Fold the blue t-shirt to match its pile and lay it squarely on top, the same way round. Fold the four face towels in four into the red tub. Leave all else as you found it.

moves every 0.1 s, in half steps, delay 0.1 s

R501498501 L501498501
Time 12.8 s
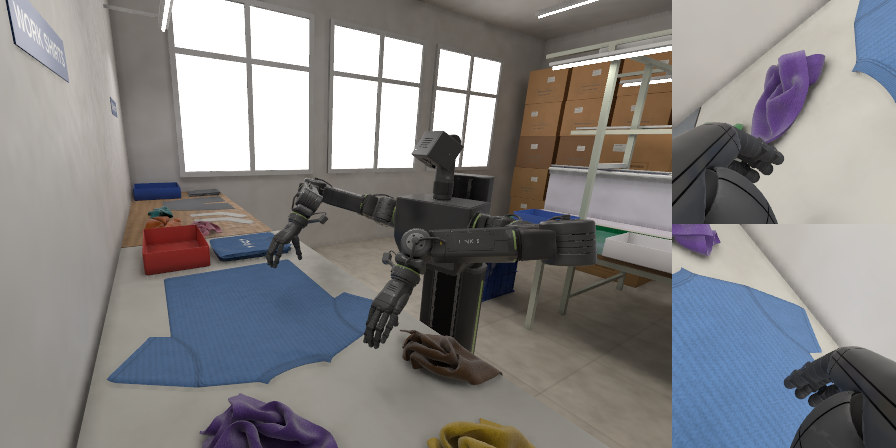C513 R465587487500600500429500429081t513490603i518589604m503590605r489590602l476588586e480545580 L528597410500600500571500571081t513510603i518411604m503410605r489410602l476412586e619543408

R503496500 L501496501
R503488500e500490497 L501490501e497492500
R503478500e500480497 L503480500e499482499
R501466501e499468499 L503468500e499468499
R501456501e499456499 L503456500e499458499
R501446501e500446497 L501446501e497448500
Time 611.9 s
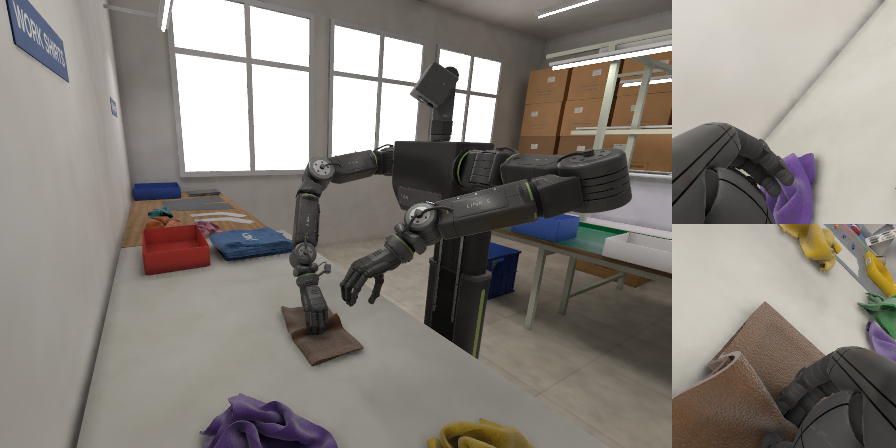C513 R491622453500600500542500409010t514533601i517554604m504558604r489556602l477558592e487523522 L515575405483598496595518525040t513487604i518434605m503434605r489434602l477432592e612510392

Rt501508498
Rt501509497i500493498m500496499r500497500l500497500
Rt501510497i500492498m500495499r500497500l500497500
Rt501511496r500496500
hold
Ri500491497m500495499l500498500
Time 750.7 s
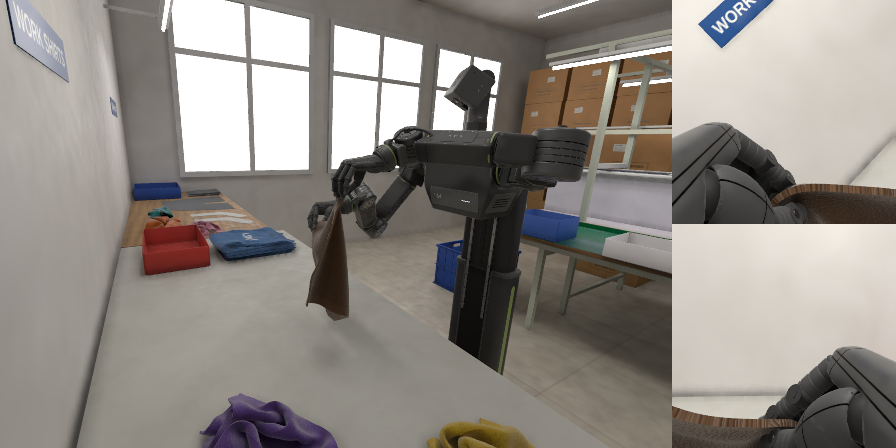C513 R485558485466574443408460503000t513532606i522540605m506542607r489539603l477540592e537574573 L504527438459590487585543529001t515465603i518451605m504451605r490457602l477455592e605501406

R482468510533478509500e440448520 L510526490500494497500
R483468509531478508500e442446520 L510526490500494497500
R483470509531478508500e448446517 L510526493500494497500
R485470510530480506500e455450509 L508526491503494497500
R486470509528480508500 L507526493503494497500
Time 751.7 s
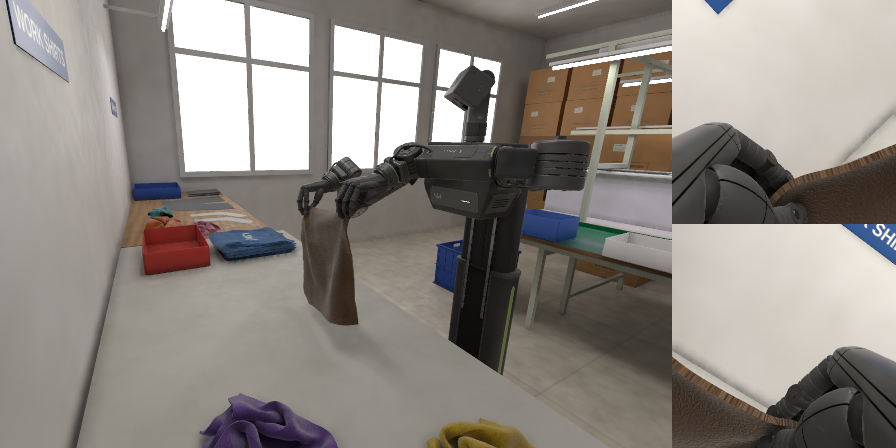C513 R478547489470590469418459460000t514532606i522540605m506542607r489539603l477540592e518553578 L507539434464592485585539536001t515465603i518451605m504451605r490457602l477455592e605506405

R493476502521486507500e469440509 L504520498500496497500
R496478504518488504500e475446509 L507518501500496497500
R516488512513492501500e482452519 L524516512501498496500
R540500525508496497500e489458534 L544516523503498494500
R559510534507498496500e493452548 L562516534503500494500
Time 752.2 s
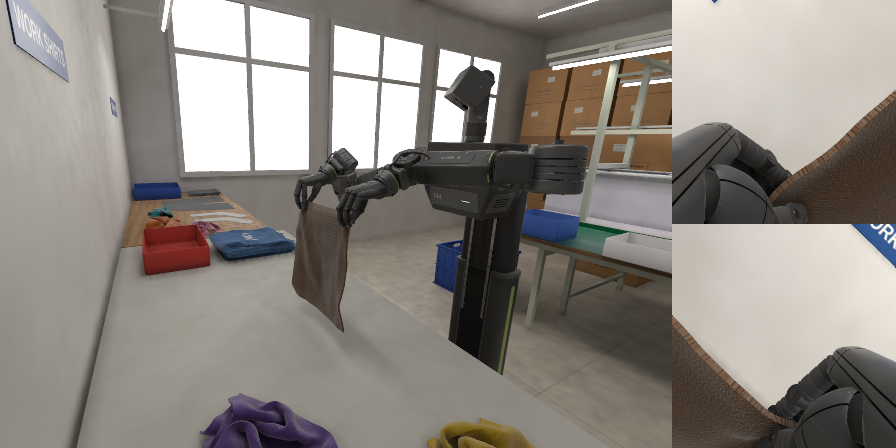C513 R478543490469593478423463448000t514532606i522540605m506542607r489539603l477540592e514542582 L509543435466593485585537538001t515465603i518451605m504451605r490457602l477455592e606507405

R567514540506498494500e494446555 L569514538503500494500
R567516540504500493500e494434555 L570514540503500494500e520494494
R567518540504500493500e495432551 L567516537504500493500e517478497
R567518540504500493500e498430545 L567516537503500491500e514460500
R569516541504500493500e499432541 L567516537503500491500e511448503
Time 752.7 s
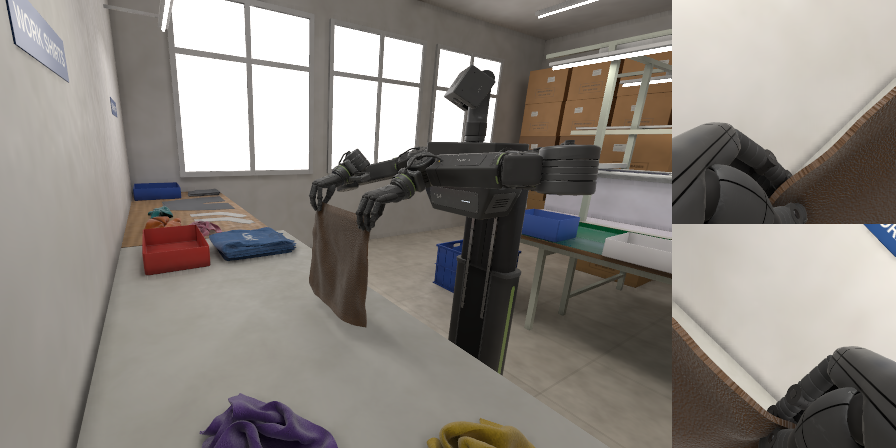C513 R492547498473595482422467446000t514532606i522540605m506542607r489539603l477540592e513529592 L523547443470595487586533539001t515465603i518451605m504451605r490457602l477455592e610505404

R570516540505500491500e501432537 L569516538503500491500e509448505
R566516538e503436528 L566514535504500493500e509446508
R549512527504500493500e502454518 L547510526503500494500e503464506
Le502478504
L511502505
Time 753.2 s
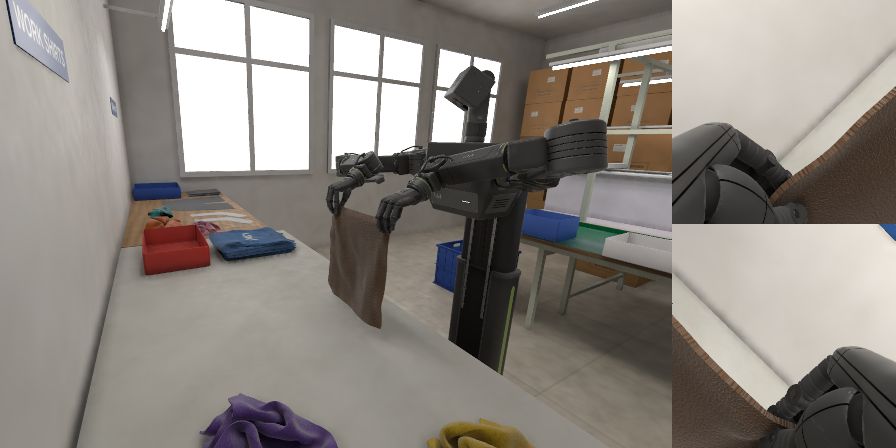C513 R503549504476596484421471446000t514532606i522540605m506542607r489539603l477540592e513518598 L534549449474596488587529540001t515465603i518451605m504451605r490457602l477455592e611496405

R504500501
R504498501500500500500
L503498500
R504498501
hold
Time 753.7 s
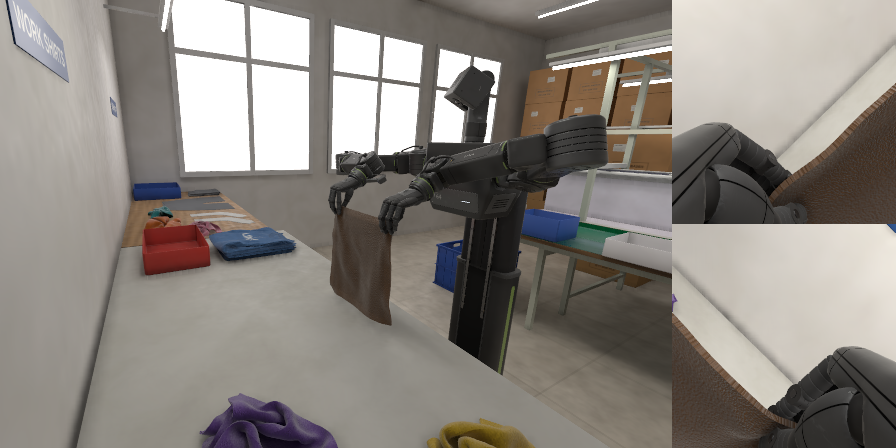C513 R504550504477596485421473446000t514532606i522540605m506542607r489539603l477540592e513518598 L535550449475596488587528540001t515465603i518451605m504451605r490457602l477455592e611495405

hold
hold
hold
hold
hold
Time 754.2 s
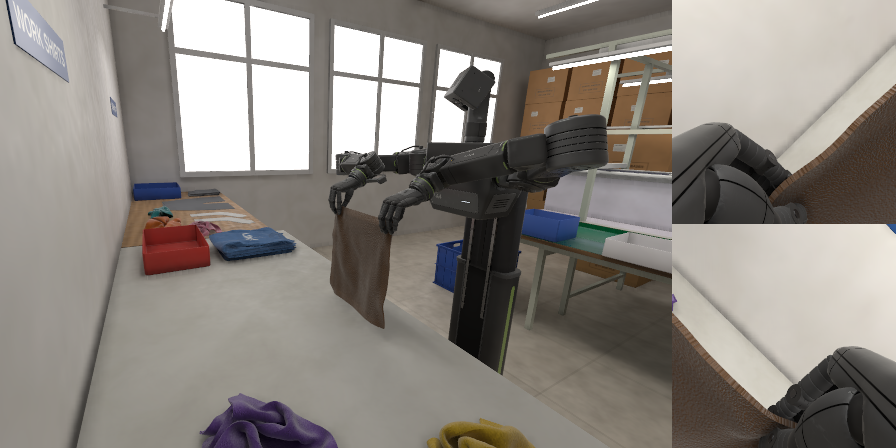C513 R503550504477596484421472446000t514532606i522540605m506542607r489539603l477540592e513518598 L534550449475596488587528540001t515465603i518451605m504451605r490457602l477455592e611495405

hold
hold
hold
hold
hold
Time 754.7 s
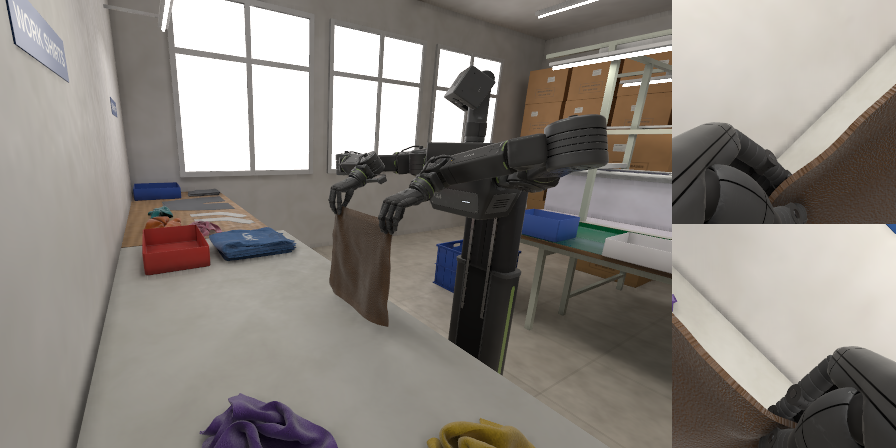C513 R504550504477596484421472446000t514532606i522540605m506542607r489539603l477540592e513518598 L535550449475596488587528540001t515465603i518451605m504451605r490457602l477455592e611495405

hold
hold
hold
hold
hold
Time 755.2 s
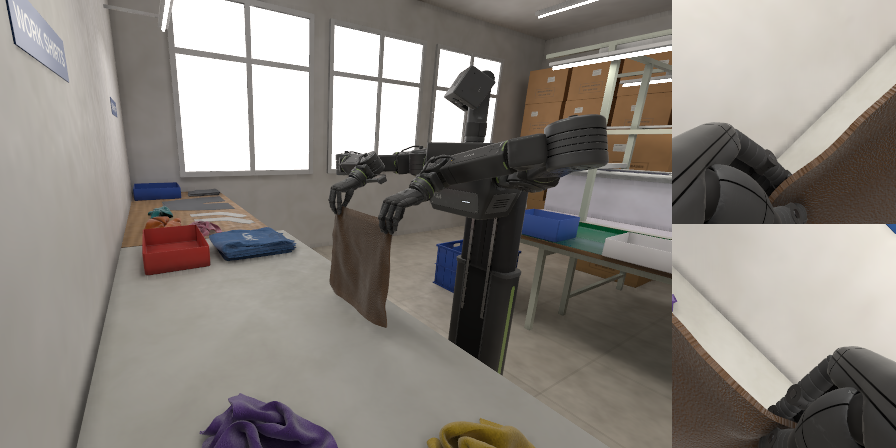C513 R504550504477596484421472446000t514532606i522540605m506542607r489539603l477540592e513518598 L535549449475596488587528540001t515465603i518451605m504451605r490457602l477455592e611495405

hold
hold
hold
hold
hold
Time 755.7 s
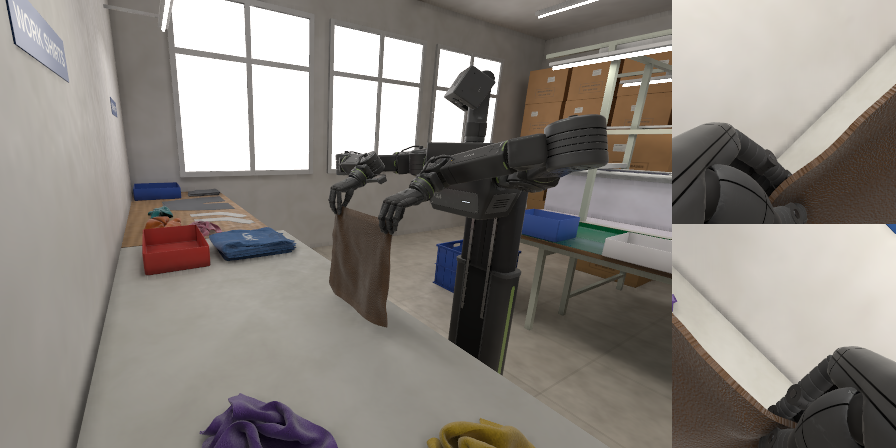C513 R504550504477596484421472446000t514532606i522540605m506542607r489539603l477540592e513518598 L535549449475596488587528540001t515465603i518451605m504451605r490457602l477455592e611495405

hold
hold
hold
hold
hold
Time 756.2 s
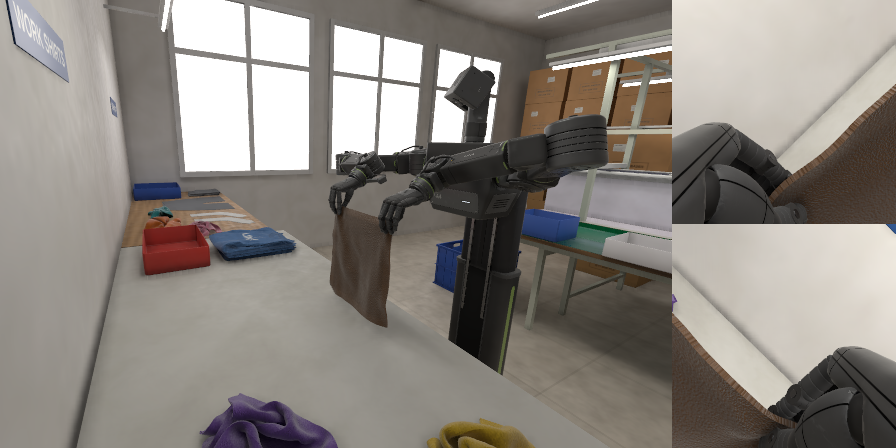C513 R504550504477596484421472446000t514532606i522540605m506542607r489539603l477540592e513518598 L535549449475596488587528540001t515465603i518451605m504451605r490457602l477455592e611495405

hold
hold
hold
hold
hold
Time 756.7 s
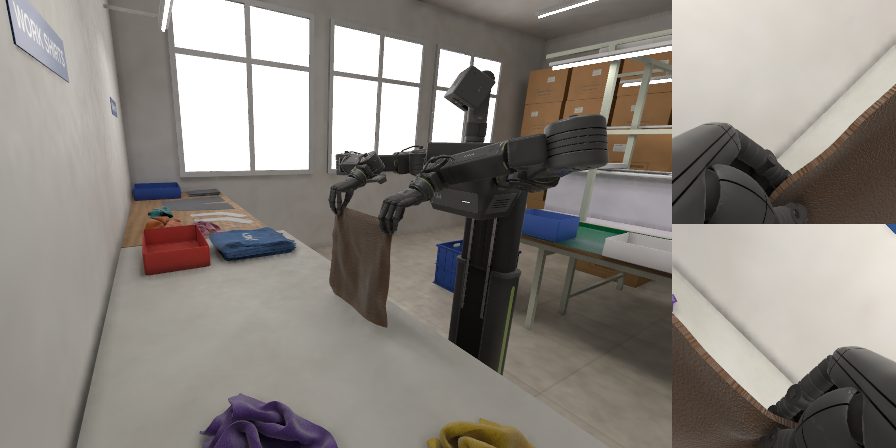C513 R504550504477596484421472446000t514532606i522540605m506542607r489539603l477540592e513518598 L535549449475596488587528540001t515465603i518451605m504451605r490457602l477455592e611495405

hold
R473500485501500499500e494484489 L474502484501500499500e492490506
R436508463503500497500e488480472 L438508463501500496500e480492509
R378532430504500493500e479492441 L378534430504500490500e455504515
R334564404508500489500 L334566404507500487500e420528529
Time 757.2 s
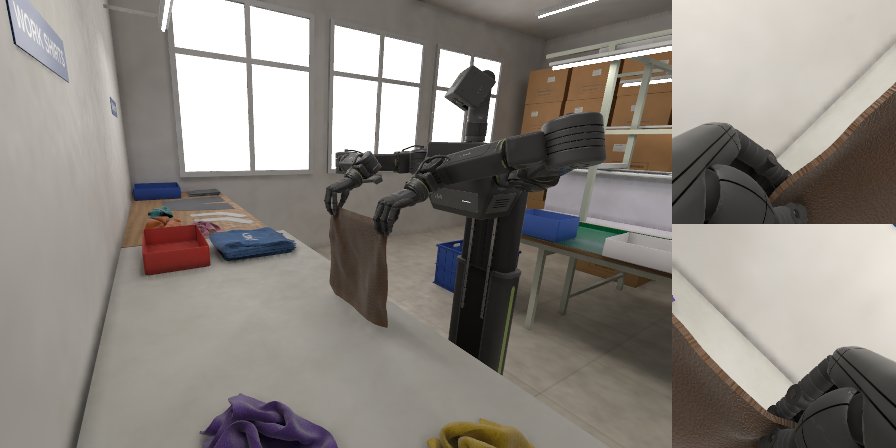C513 R495551500479597486420475446000t514532606i522540605m506542607r489539603l477540592e511516594 L527551445477597489588525540001t515465603i518451605m504451605r490457602l477455592e608495406

R317608396511500486500 L317608394508500483500e396556539
R323644402512500484500e480560367 L322642396508500483500e384576552
R351668418511500483500e493570363 L354666413510500481500e383598568
R384674436511500483500 L385670432508500483500
R421654458510500487500 L423650454507500487500
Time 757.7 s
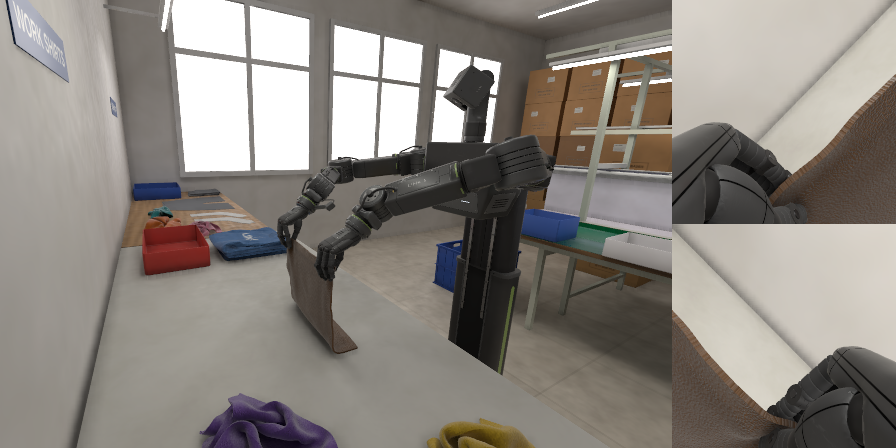C513 R460582480494600495418492444000t514532606i522540605m506542607r489539603l477540592e508526569 L491583425493600497591507541001t515465603i518452605m504451605r490457602l477455592e586509417

R450624474508500491500 L451622470504500490500
R476582488504500496500 L474578484
R490546496 L490544493
hold
hold
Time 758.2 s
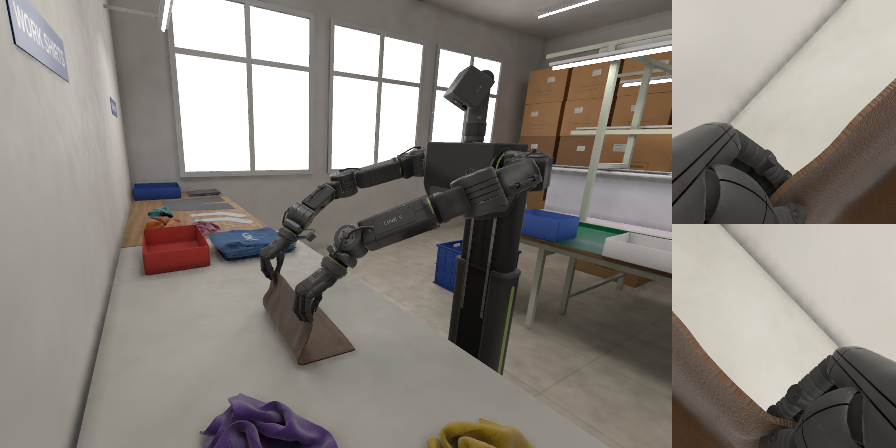C513 R455596477497600498418497444000t514532606i522540605m506542607r489539603l477540592e510534557 L486596422497600498591504541001t515465603i518452605m504451605r490457602l477455592e578522425

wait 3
L504498498
hold
hold
R519502512496502507500 L519502507497500509500
R536508520490502516500 L531508513492502517500e525496474
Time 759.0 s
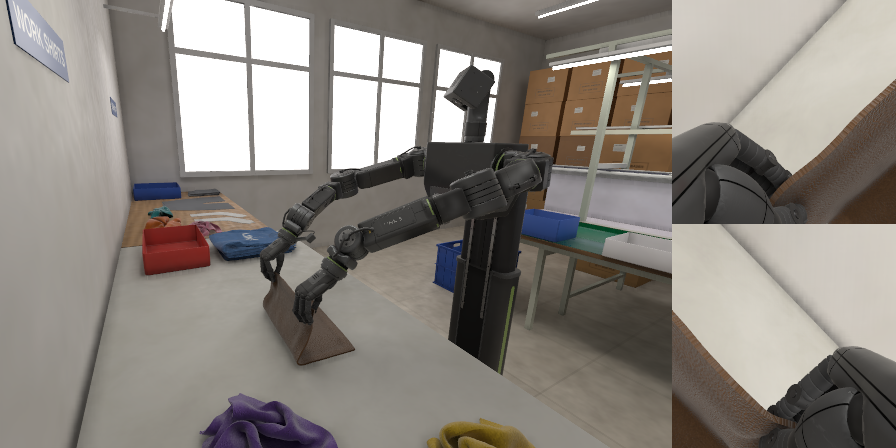C513 R456597478495600497417494444000t514532606i522540605m506542607r489539603l477540592e510534557 L487597422495600497591506541001t515465603i518452605m504451605r490457602l477455592e579522424

R549514527486504523500 L543512522491504524500e535504464
R554516530484502526500 L546514524488504527500e539516465
R553520529482502524500 L547520526489504529500
R550524529484502523500 L544524523491502527500
R547530526484502523500 L543530522491502527500
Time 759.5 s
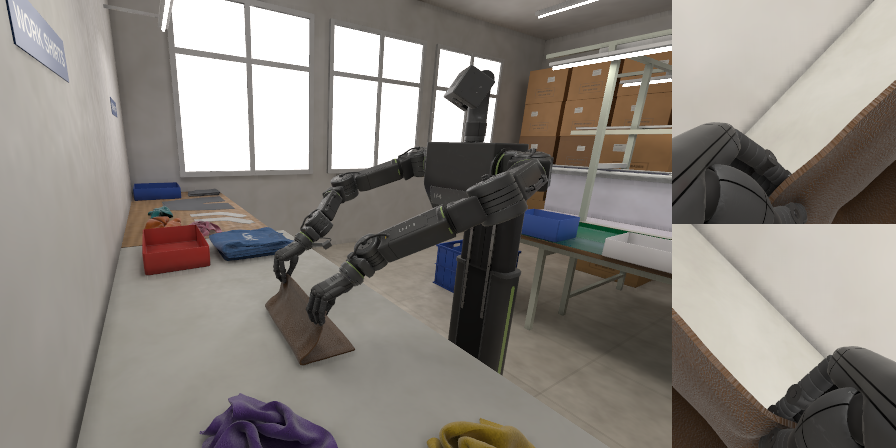C513 R465600482480597487419476447000t514532606i522540605m506542607r489539603l477540592e512541571 L494600426478597490589524538001t515465603i518451605m504451605r490457602l477455592e587525417

R546532524485502522500e522546538 L543532522489502526500
R546534522485502522500e525546532 L543534519489502526500
R543536522486502523500e526546528 L540534519489502526500
R540534519485502522500e529546522 L537534516491502524500m500506497
R536534518486502520500 L534534516492502523500i498512495
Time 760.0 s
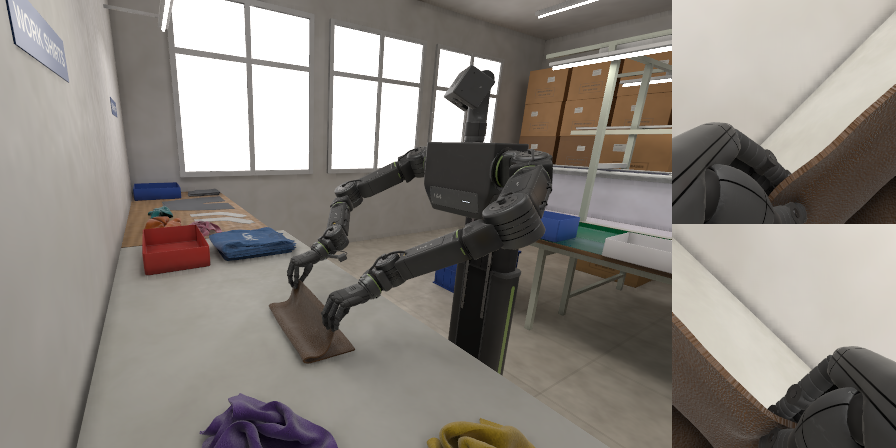C513 R473607486465591478423459451000t514532606i522540605m506542607r489539603l477540592e517550578 L502606430462591484584542535001t515464603i518451605m504451606r490457602l477455592e595536414

R531532516488500519500 L531532516493502521500
R530532515489500517500 L530532515492502520500
R527532515490500519500 L527532512492500520500
R526530514489500517500 L526532511493500519500
R521530512490500516500 L524530509493500516500
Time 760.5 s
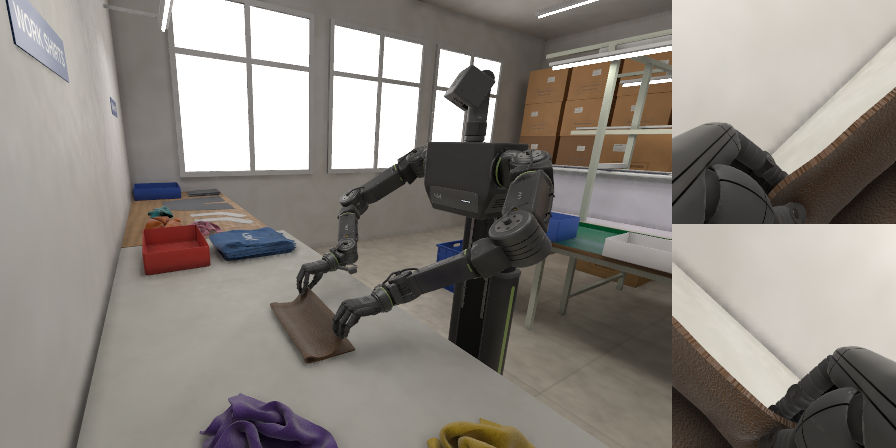C513 R478613489454584471429445456000t514532606i522540605m506542607r489539603l477540592e523558581 L507613432449584479578555531000t514464603i516451605m504451605r490457602l477455592e600546416

R520528511492500511500 L521530509496500513500
R517528508495500509500 L519528507496500510500e503526514
R514528508496500507500 L516528507497500509500e500522514
R511520505497500506500 L511520505497500506500
L507510504499500504500
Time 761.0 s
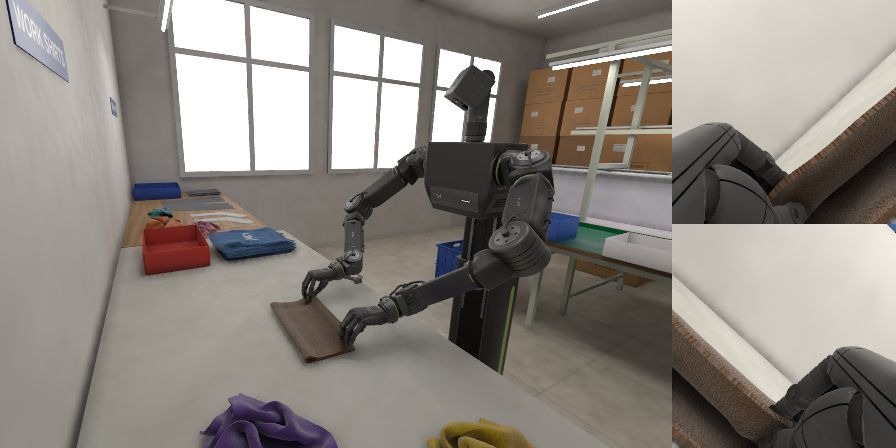C513 R481619490448579467433439458000t514532606i522540605m506542607r489539603l477540592e527563581 L510619434443579477573561530000t514464603i516451605m504451605r490457602l477455592e601551418

R503502503
hold
hold
R497502500 L497502497
R493504499t502526489 L493504496
R490502496t501519493i495493497m498495497r500503500l499503500 L490502496t500490496i501509497m500504498r500498500l500498500
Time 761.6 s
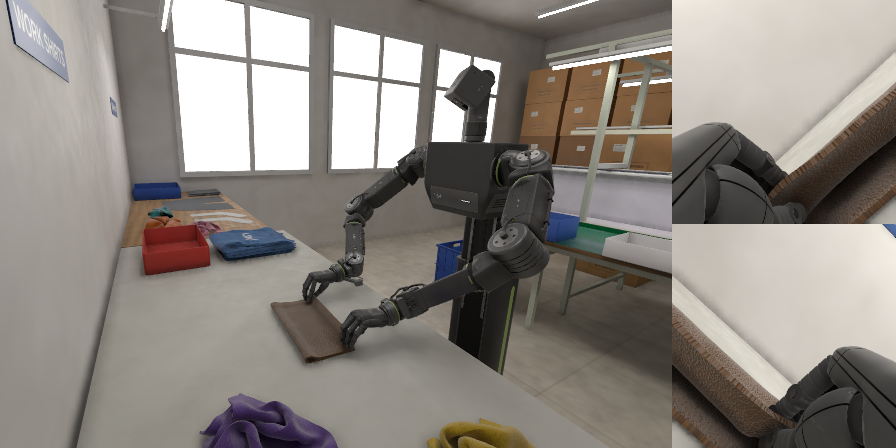C513 R481620490448579467433438458000t514532606i522540605m506542607r489539603l477540592e527563580 L509619434443579477573562530000t514464603i516451605m504451605r490457602l477455592e601552419

R490498496t500511497i495498499m498498498l499504500 L493498496t499500500i501503499m500501500r500494500l500495500
R493494496t499498499i496507500m498507499r500510500l500509500 L494494497t498511501i501495500m500495500r500488500l500490500
R494492497t500503499i498503501m499501499r500503500l500504500 L494492497t498508502i500498500m500498500r500493500l500494500
R500492500t501497499i498507499m500506499r500507500l500506500 L499492499t497514501i500492500m500493500r500491500l501493500
R504492501t501500499i499503499m500502499r500502500l500502500 L501492501t499505501i500498500m500498500r500498500l500497500
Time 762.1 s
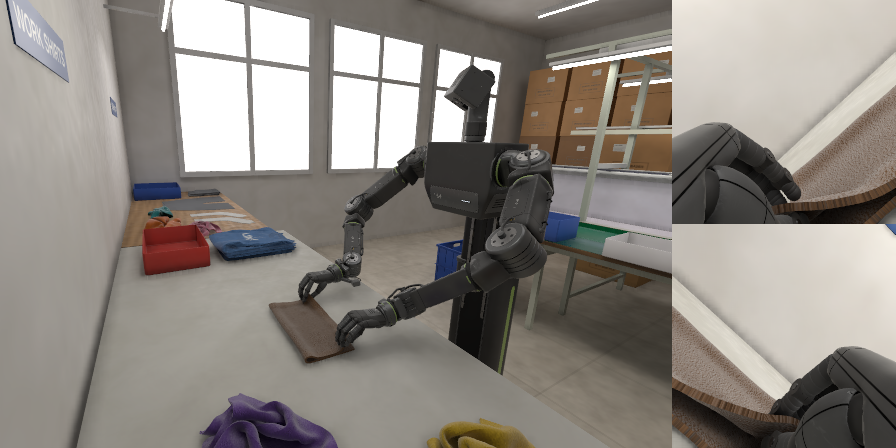C513 R479619489448579468433438458001t512532605i518546606m503546606r489545602l477547592e526563580 L508619433443579477573562530013t513473605i518448605m504448605r490447602l477447592e600551419

R506492503t501493499i498510498m500508499r500507500l500507500 L506494503t500507500i500493500m500493500r500493500l500492500
R507492504t500498500i500503499m500502500r500502500l500502500 L510492504t500501500i500499500m500499500r500498500l500497500
R514492508t500493500i500506500m500506500r500507500l500506500 L519492507t500506500i500494500m500494500r500493500l500493500
R523492514t500490500i501508500m500509500r500508500l500510500e497496514 L526492511t500506500i500494500m500494500r500494500l500494500
R532494519t500487500i501511501m500512500r500513500l500511500e499496518 L531494513
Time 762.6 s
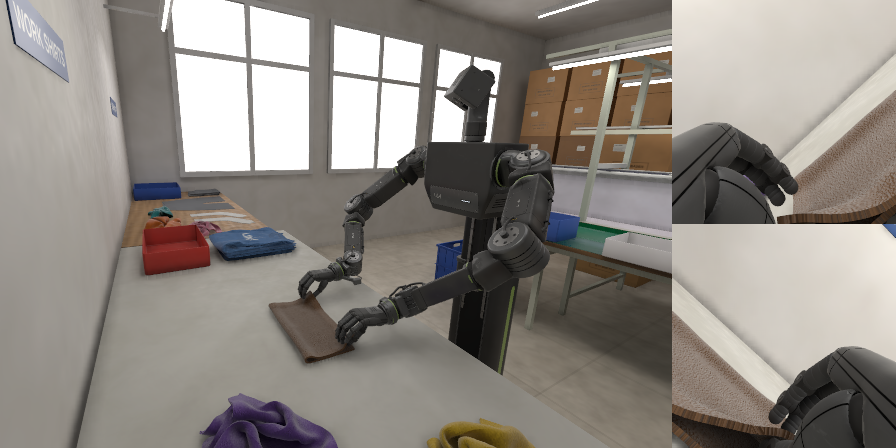C513 R481618490448579467433439458017t513525604i517555605m503554605r489554602l477555592e526562581 L510618434443579477573562530029t512481605i518440605m504440605r489439602l477438592e602551418

R534496522l501509500 L536496515
R532496519l500505500 L534496513e511496491
R529490516t500498500i500501500 L531492513
R523470514 L526470511
R517446511 L519446507
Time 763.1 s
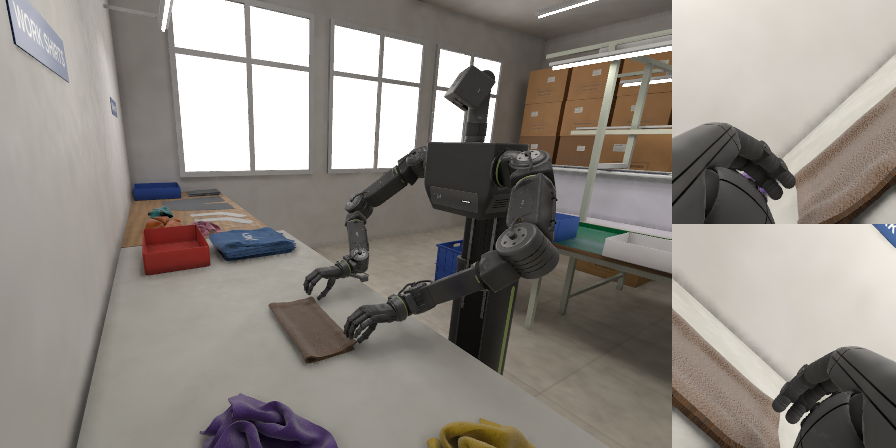C513 R487616494448579468433438458035t513515604i518563605m503563605r489564602l477565592e527562586 L516616437443579477573562530035t512484605i518437605m504437605r489437602l477435592e605550416

R510434507 L513432504
R506434503 L506434503e511466477
R504454501 L503454503e503474486
hold
hold
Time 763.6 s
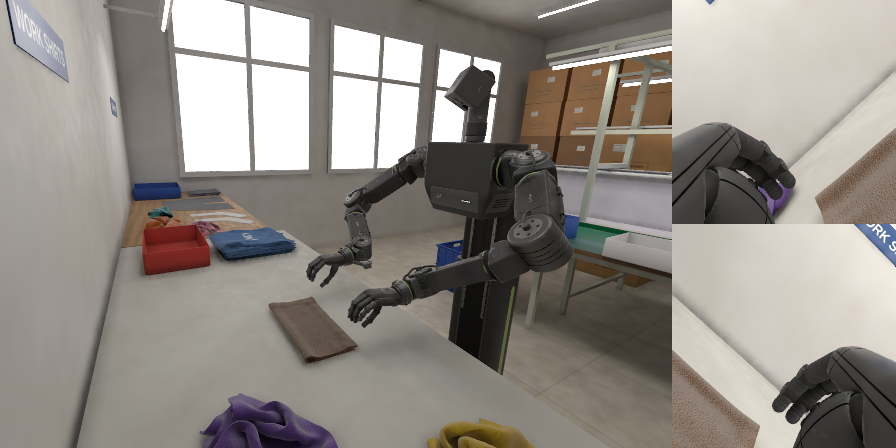C513 R488605495448579468433439458035t513515604i518563605m503563605r489564602l477565592e525558590 L517605437443579477573562530035t512484605i518437605m504437605r489437602l477435592e607544411

hold
hold
R501498501
hold
R500498500
R499498499
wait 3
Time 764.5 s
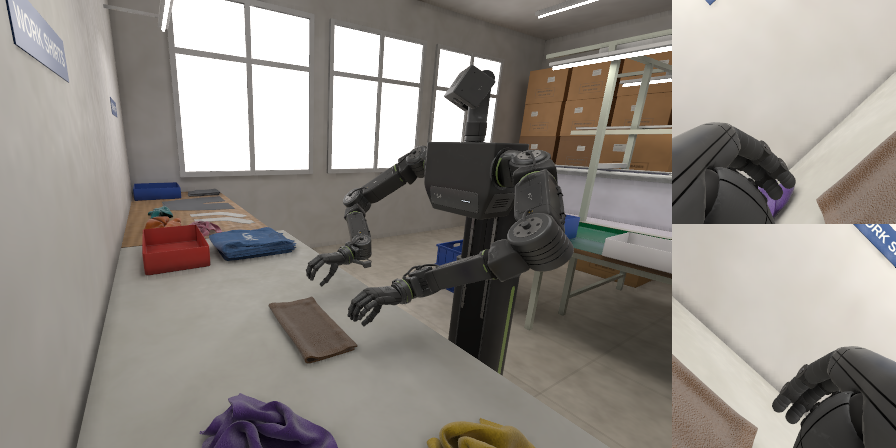C513 R488605495448579468433438458035t513515604i518563605m503563605r489564602l477565592e525557590 L517605437443579477573562530035t512484605i518437605m504437605r489437602l477435592e607544411

B501500500
B507497500
R501500501 B519491500
B532485500
B542480500
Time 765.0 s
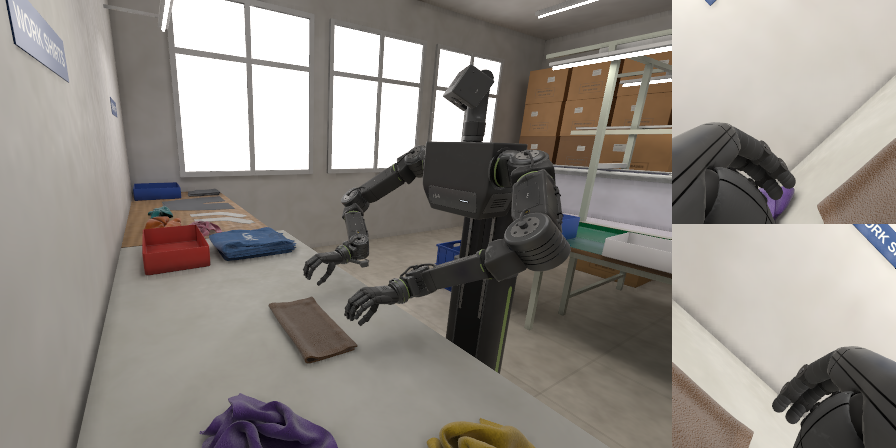C513 R482604494447578468434438458035t513515604i518563605m503563605r489564602l477565592e517558589 L511605436442578477573562530035t512484605i518437605m504437605r489437602l477435592e600544411

B547478500
L497500500 B547479500
B540482500
B529487500
B516493501
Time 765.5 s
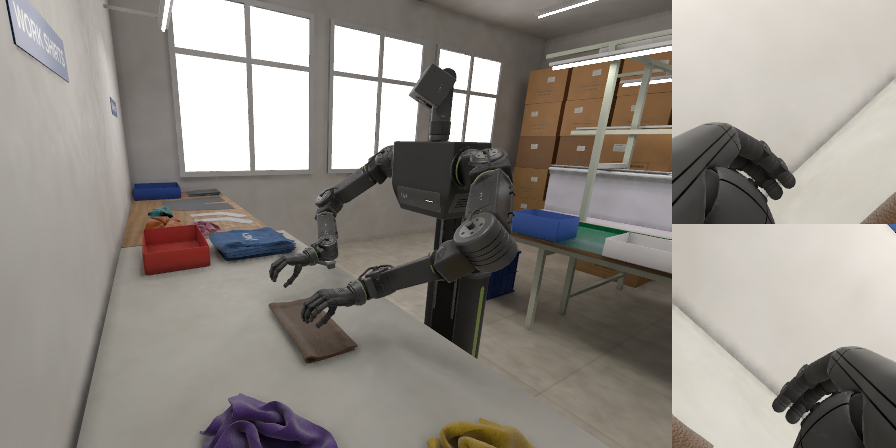C513 R456606492448579468433439458035t513515604i518563605m503563605r489564602l477565592e494557587 L485606434443579477573561530035t512484605i518437605m504437605r489437602l477435592e576544409

hold
hold
hold
hold
hold
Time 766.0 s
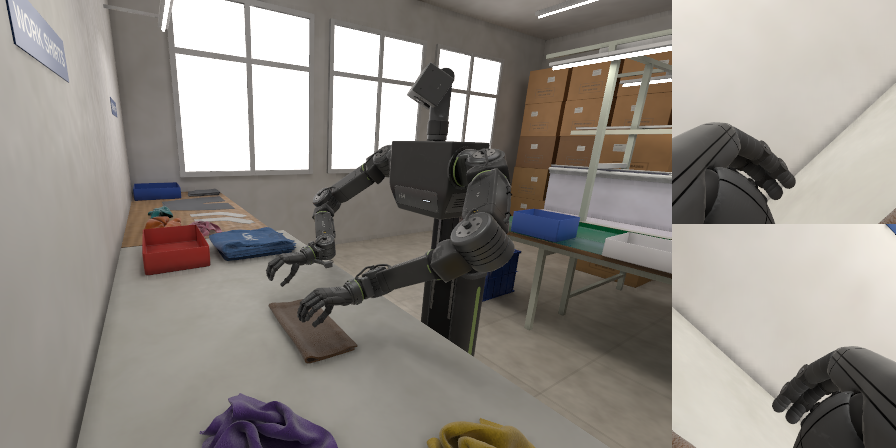C513 R456605492448579467433438458035t513515604i518563605m503563605r489564602l477565592e493558587 L486605434443579477573562530035t512484605i518437605m504437605r489437602l477435592e575544408

hold
hold
hold
hold
hold
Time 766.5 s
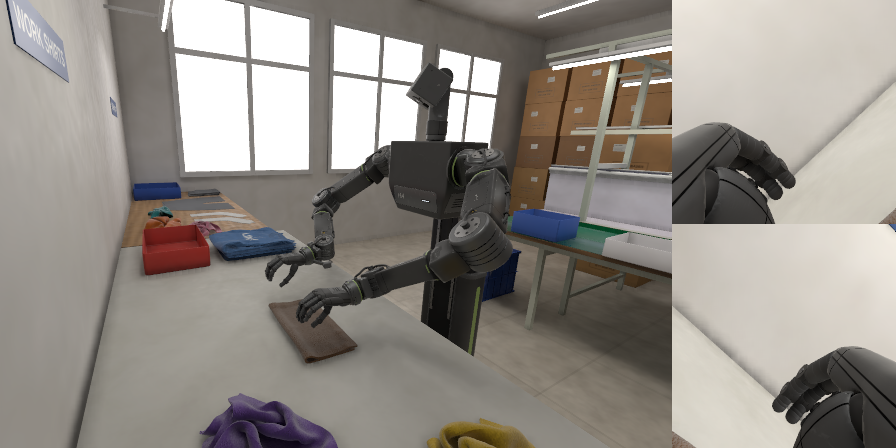C513 R456605492448579467433438458035t513515604i518563605m503563605r489564602l477565592e493558587 L485605434443579477573562530035t512484605i518437605m504437605r489437602l477435592e575544408

hold
R507494493506488497500t500499500i500501500m500501500r500501500l500502500 L515490484501502496500t500501500r500499500l500499500
R515490484510474493500t500498500i500502500m500502500r500502500l500503500 L530482465503502491500i500499500m500499500
R521488478515464490500 L543476452504504487500
R525488474517460488500t500498500i500503500m500502500r500502500l500502500 L544474448505504486500t500501500l500499500
R524490475518460487500t500498500m500502500 L543472450507504484500e552448466
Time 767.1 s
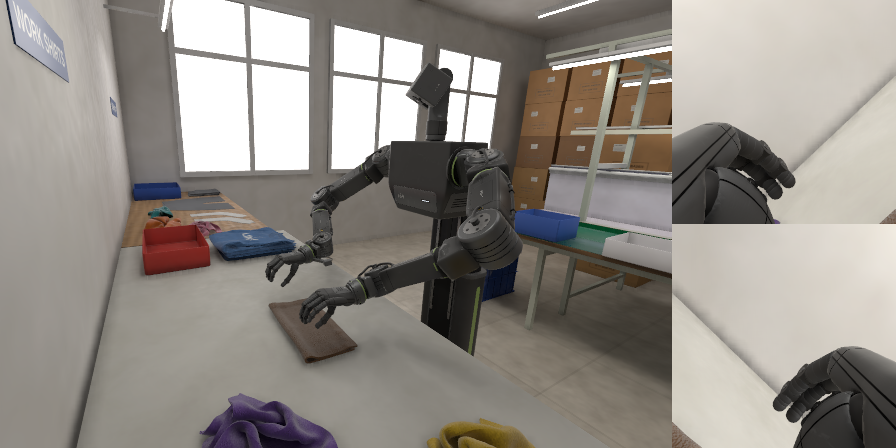C513 R458604489455583466437444446038t512514604i518564605m503565605r489565602l477567592e490553588 L490603429446582479576558530036t512485605i518436605m504436605r489436602l477434592e582539404

R523490473518460487500t500498500i500503500m500502500r500502500l500502499 L541472451505504486500i500499500m500499500r500499500e547448471
R523492473518460487500t500498500m500502500 L537472455505504486500
R523492473518460487500t500498500i500502500m500502500r500503500l500502500 L537474458505504486500t500501500l500499500
R523494473518460487500t500498500 L533472463507504484500
R523494473518460487500t500498500i500502500m500502500r500503500l500502500 L532472467505504483500i500499500r500499500
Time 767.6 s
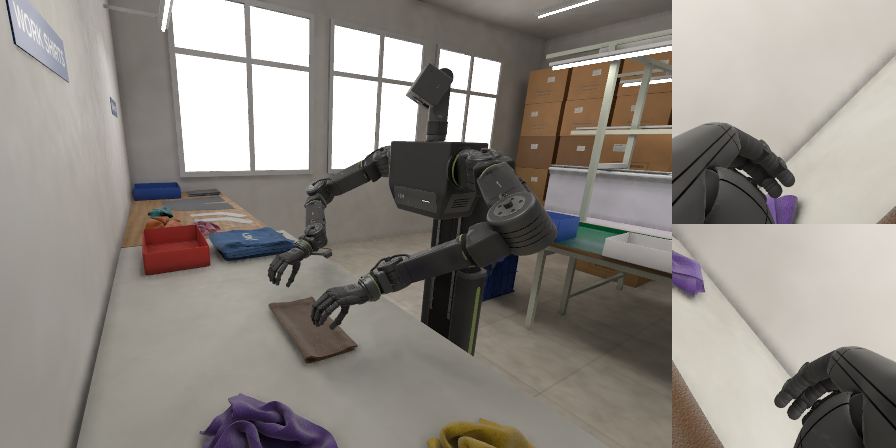C513 R463603483473590467451457424044t512511604i518568605m503568605r489568602l476570592e484545586 L498598419455588484583548529038t512486605i518435605m504435605r489435602l477433592e592529399

R525494471518460487500t500498500e464438457 L526470473504504484500
R525496471518460487500t500498500i500502500m500502500r500502500l500502500e462428447 L522470477505504486500t500501500m500499500l500499500
R526496470515460487500t500498500m500502500e462418436 L517470486505504486500
R525496471517460488500e466416426 L514470491505504486500
R526496470517460491500 L511468497504506487500
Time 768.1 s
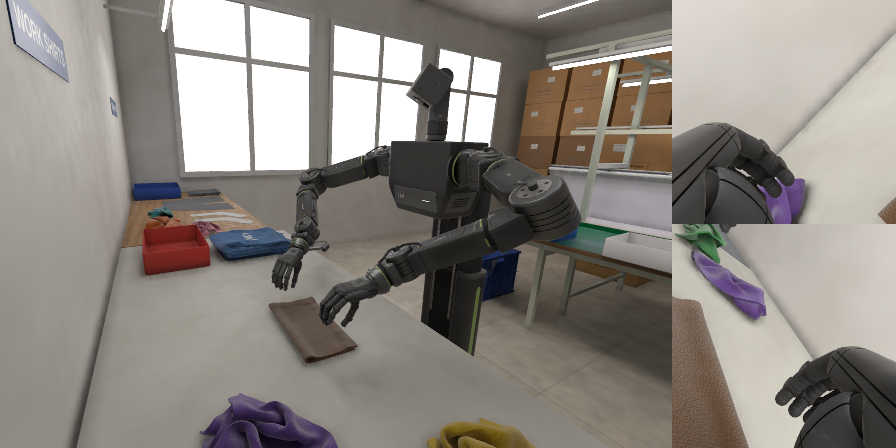C513 R469603477490596473472471408049t512509604i518570605m503570605r489571602l476573592e477531575 L503592414464593488588538529040t512486605i518435605m504434605r489434602l477432592e598521397

R529498467517460497500 L510466501501510490500
R532502464516460501500 L507464504501512493500
R536506460514460503500 L507460504501514493500
R539510460514460503500 L507460504503514494500
R540512458516460501500 L506458506503514494500
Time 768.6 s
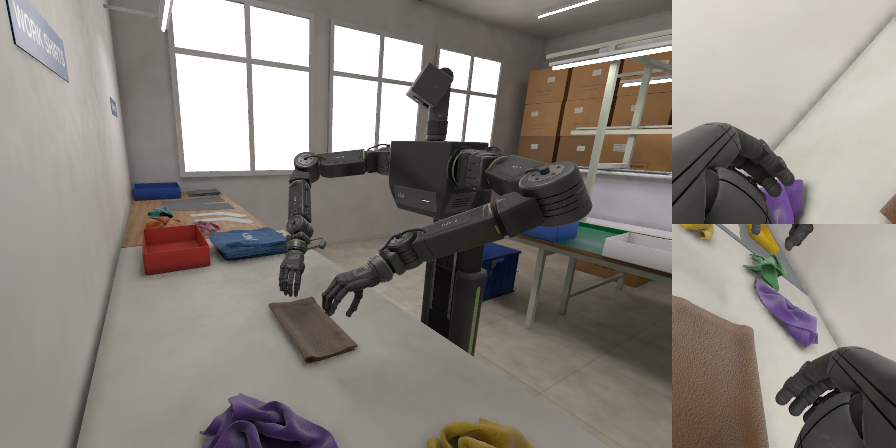C513 R475604470498598482499482402050t512508604i518570605m503571605r489571602l476572592e475517556 L504585414470595492592531523040t512487605i518435605m504434605r489434602l477432592e601515396

R539514460516460501500 L504460504501512493500
R535516461514460503500 L504460504500512494500e511476500
R532518464514460503500 L504464504500514494500e510482501
R529520470514460503500e535498412 L504470504500514494500e511484500
R524524478514460503500e530514431 L503476503501514493500e501484501
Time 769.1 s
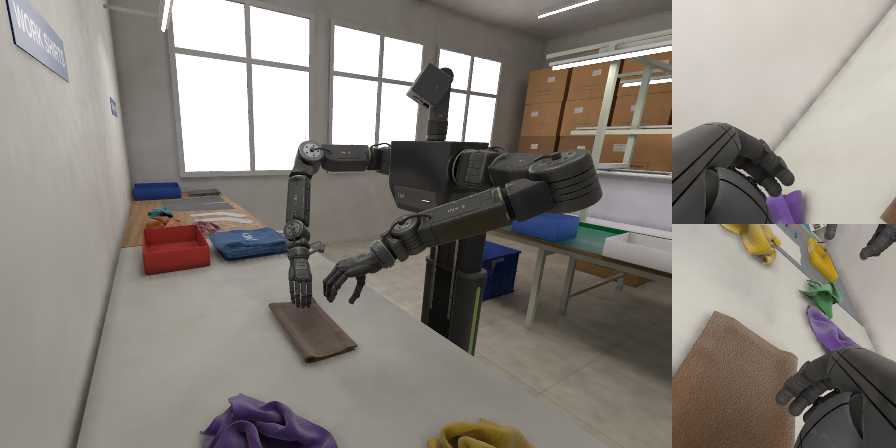C513 R482608462501600492527492404050t512508604i518570605m503571605r489571602l476572592e481510534 L505578415473596496595527514040t512487605i518435605m504434605r489434602l477432592e604510396

R517528486514462503500e524528451 L503482503501512493500e503486500
R508536494511472503500e516542469 L502488504501510496500e500490500
R504544498e510554487 Le496492502
R501556501e506566500
R502560504e506570503
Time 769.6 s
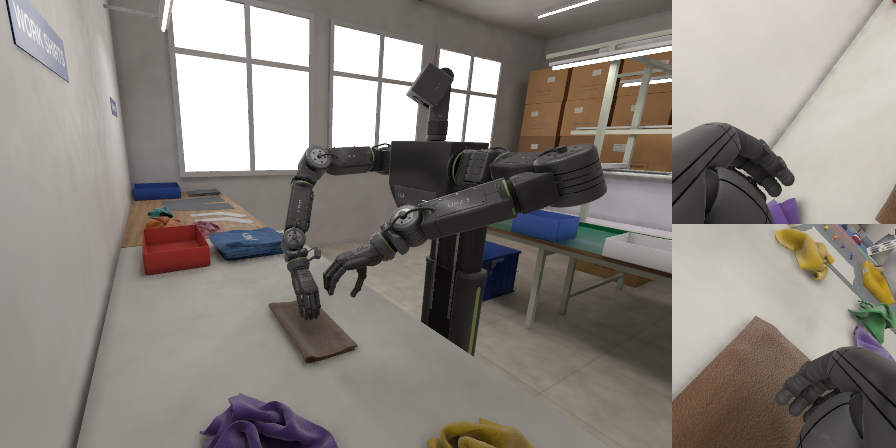C513 R485615459500600500547500412050t512508604i518570605m503571605r489571602l476572592e484518528 L506575415476597498597524507040t512487605i518435605m504434605r489434602l477432592e605508396

R502548504
hold
hold
hold
hold
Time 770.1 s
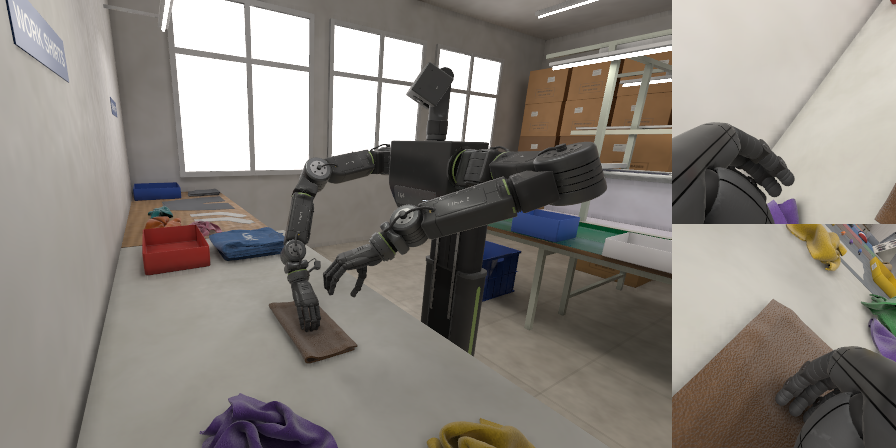C513 R485622459500600500547500412050t512508604i518570605m503570605r489571602l476572592e484524528 L506575415476597498597524507040t512487605i518435605m504434605r489434602l477432592e604508396

Rt501500500
Ri499501500
L499500504
hold
Rm501501501 L497498503
hold
Ri500502500
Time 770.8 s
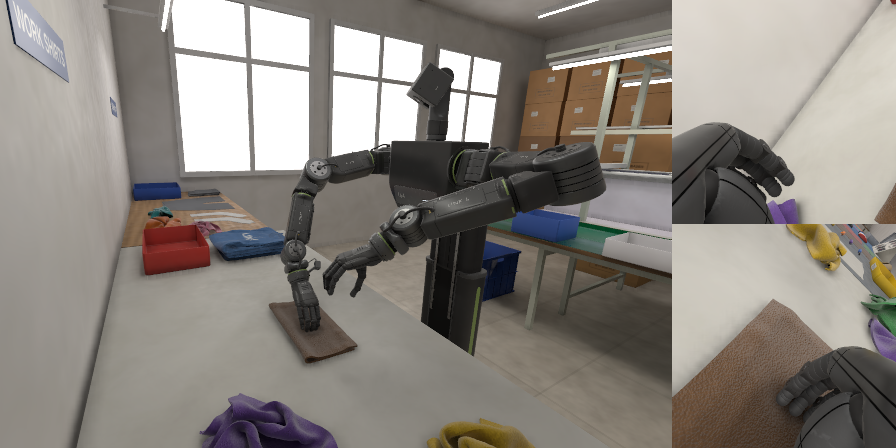C513 R485622459500600500547500412050t512508604i517570605m503570605r489571602l476572592e484524528 L505575415476597498597524507040t512487605i518435605m504434605r489434602l477432592e604508396

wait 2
Rt501505500i500498500m500499500r500495500l501495500
Rt501513500i500494500m500497500r500494500l501494500
Rt501521497i500489499m500494499
Rt501521496i500488499m500493499r500496500l500497500
Rt501517496i500488498m500492499r500494500l500495500
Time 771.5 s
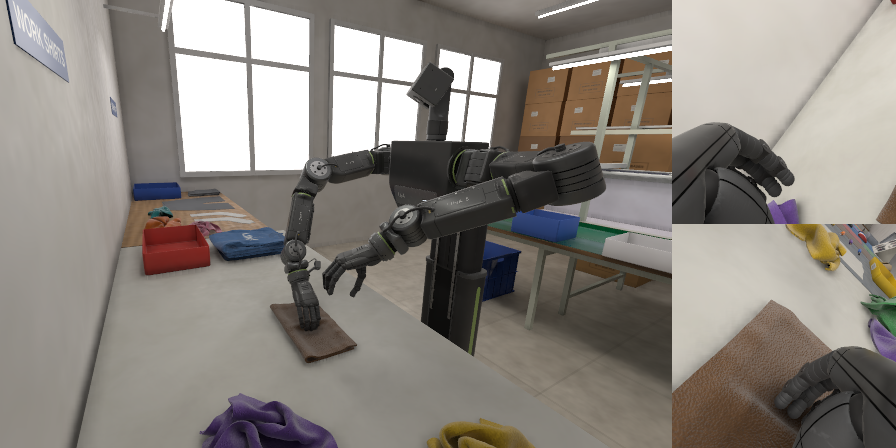C513 R485622459500600500547500412023t513527602i518561605m504564604r489565602l477566592e484524528 L505575415476597498597524507040t512487605i518435605m504434605r489434602l477432592e604508396

Rt500506499i500493499m500494500r500493500l500493500
Rt500500501i500496500l500495500
Rt500493502i500501501m500500501r500499500l500499500
Rt499488503i500504501m500502501r500503500l500504500
Rt499487502i500505501m500503501r500505500l500505500
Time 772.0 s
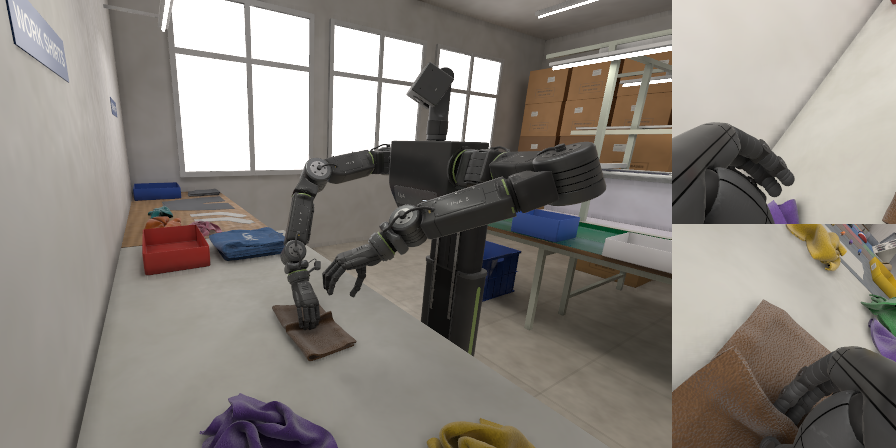C513 R485622459500600500547500412023t513524603i518559605m504561605r489561602l477563592e484524528 L505575415476597498597524507040t512487605i518435605m504434605r489434602l477432592e604508396

Rt499487502i500506501m500503501 L500500503
Rt500489501i500506501m500503501
Rt500491501m500503501
Ri500505500
Rt500504500i500499500m499500500r500495500l500496500
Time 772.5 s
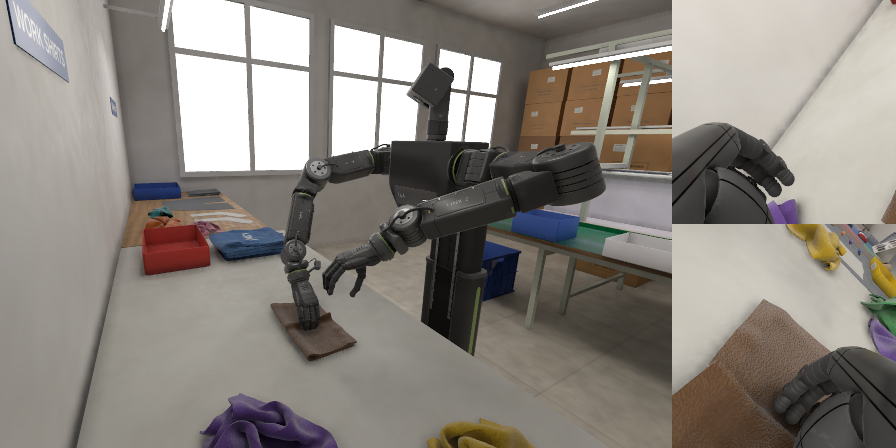C513 R485621459500600500547500412038t512513605i518563605m504563605r489564602l477565592e484524528 L505575415476597498597524507040t512487605i518435605m504434605r489434602l477432592e604508396

Rt501514498i500493499m500497499r500493500l500493500
Rt502522495i500489498m500495499
Rt502523494i500488498m500495499
Rt501517495i500491498m500495499r500497500l500497500
Ri500493498m500495499r500496500l500497500
